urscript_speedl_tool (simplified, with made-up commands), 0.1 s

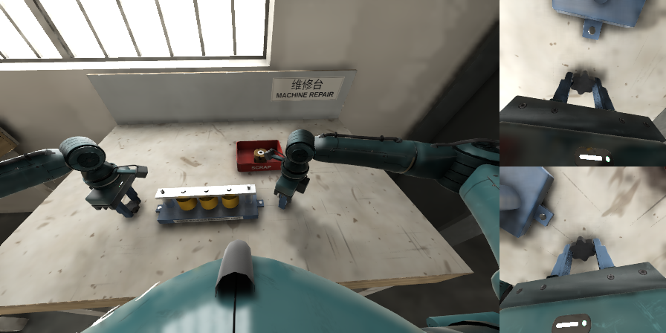R 113 443 301, -1 100 0, 54 1 84, 40. L -356 440 273, 1 100 -1, 1 -1 -100, 38. Base. Head -3 45. Camera 462, 0 70 71, 100 0 0

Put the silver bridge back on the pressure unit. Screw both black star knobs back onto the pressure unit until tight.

right: speedl(in_tool([0.000, 0.000, 0.000, 0.00, 0.00, 0.00]), a=5)
right: rq_move(192)
left: speedl(in_tool([0.000, 0.000, 0.000, 0.00, 0.00, 0.00]), a=5)
left: rq_move(255)
set_base([0.000, 0.000, 0.00])
set_head([0.00, 0.00])
